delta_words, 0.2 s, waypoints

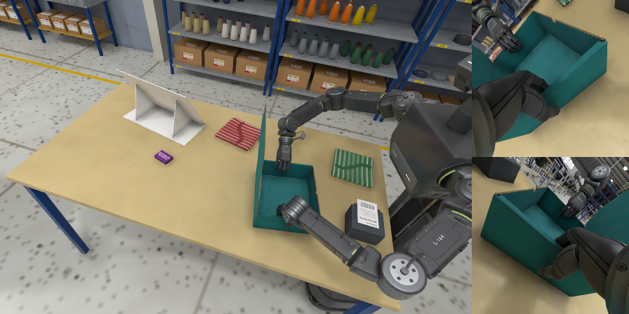R 274 851 760, -2 99 -17, -11 -17 -98, 20, tips 13 17 105, 17 50 104, 4 50 105, -11 50 102, -25 53 92. L 250 849 488, -2 98 -17, -13 -17 -98, 19, tips 12 -25 104, 17 -56 105, 3 -57 104, -10 -54 102, -23 -54 91. Base. Camera 906, 5 72 69, 100 -7 0

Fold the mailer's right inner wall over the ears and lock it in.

R right 1 up 68 near 1 tipnear 1 open 28t500487499i500520500m500516500r500517501l501518501 L right 1 up 66 near 1 tipaway 0 open 34t500519501i500481500m500481502r499485501l500482501 B500500500
